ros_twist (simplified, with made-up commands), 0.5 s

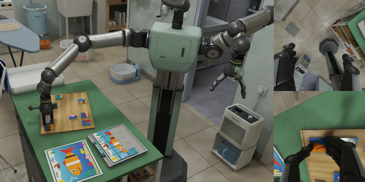R 548 -629 29, 10 5 -99, -86 -50 -11, 33, tips 0 -25 145, 23 25 147, 0 25 147, -23 25 146. L 453 304 382, 0 0 -100, 0 -100 0, 126, tips 0 76 145, 23 -74 147, 0 -74 147, -23 -74 147. Base. Camera 1637 46 1003, -85 -14 -51, -20 98 7

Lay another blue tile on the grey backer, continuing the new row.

right_twist: {linear: {x: 0.006, y: 0.044, z: 0.067}, angular: {x: -0.01, y: 0.00, z: -0.27}}
right_gripper: {position: 0.018}
right_thumb: {thumb_x: 0.000, thumb_y: 0.000, thumb_z: 0.000}
right_index: {index_x: 0.000, index_y: 0.000, index_z: 0.000}
right_middle: {middle_x: 0.000, middle_y: 0.000, middle_z: 0.000}
right_ring: {ring_x: 0.000, ring_y: 0.000, ring_z: 0.000}
left_twist: {linear: {x: 0.000, y: -0.002, z: 0.000}, angular: {x: 0.00, y: 0.00, z: 0.00}}
left_gripper: {position: 0.126}
left_thumb: {thumb_x: 0.000, thumb_y: 0.000, thumb_z: 0.000}
left_index: {index_x: 0.000, index_y: 0.000, index_z: 0.000}
left_middle: {middle_x: 0.000, middle_y: 0.000, middle_z: 0.000}
left_ring: {ring_x: 0.000, ring_y: 0.000, ring_z: 0.000}
cmd_vel: {linear: {x: 0.000, y: 0.000}, angular: {z: 0.000}}
